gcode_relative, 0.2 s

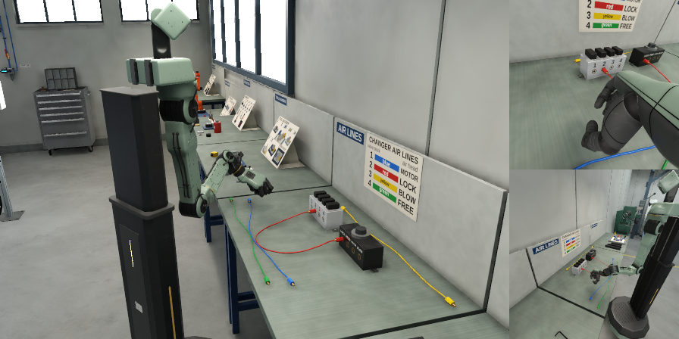R 573 47 92, 46 9 -88, 20 -98 1, 16, tips 22 31 129, 23 81 131, 8 52 89, -14 48 80. Base. Camera -817 -1240 848, 68 66 -32, 69 -73 -3

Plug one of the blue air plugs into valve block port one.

G91 G1 X1.1 Y36.5 Z-19.9 A-0.7 B0.4 C8.1 S16.7
